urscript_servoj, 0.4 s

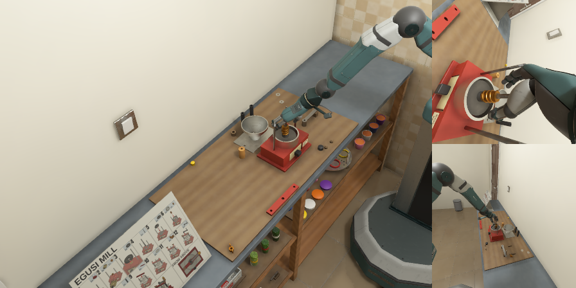R joints 56 43 103 -10 -37, 404 -525 181, -18 -39 -90, 89 -45 2, 71, tips 15 4 125, 22 91 126, 4 90 126. Torso joints 739. Base. Camera 1481 186 1378, -48 -51 -71, -66 74 -8
servoj([0.9775, 0.7483, 1.7941, -0.1809, -0.6511])
rq_move(66)
set_thumb([0.015, 0.004, 0.125])
set_index([0.022, 0.091, 0.126])
set_middle([0.004, 0.090, 0.126])
set_torso([0.739])
set_base([0.000, 0.000, 0.0000])

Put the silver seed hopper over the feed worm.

servoj([0.9763, 0.6580, 1.8062, -0.1018, -0.6503])
rq_move(0)
set_thumb([0.014, -0.030, 0.113])
set_index([0.021, 0.123, 0.113])
set_middle([0.004, 0.122, 0.115])
set_base([0.000, 0.000, -0.0001])
